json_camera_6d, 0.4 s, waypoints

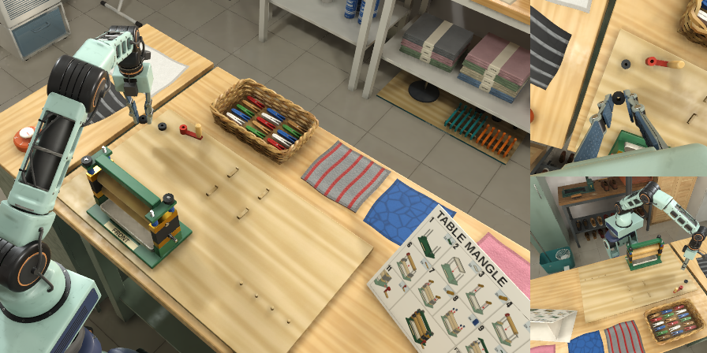R -362 -178 1553, -2 61 79, 100 4 0, 26. Base. Camera 1253, 3 -61 -79
{"arm": {"position": [-0.362, -0.178, 1.553], "rotation": [0.029, -0.794, 0.607, 0.999, 0.037, 0.002], "gripper": 0.026}, "base": [0.000, 0.000, 0.000]}

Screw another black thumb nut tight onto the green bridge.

{"arm": {"position": [-0.401, -0.148, 1.400], "rotation": [-0.429, -0.722, 0.542, 0.903, -0.322, 0.285], "gripper": 0.016}, "base": [0.000, 0.000, 0.000]}
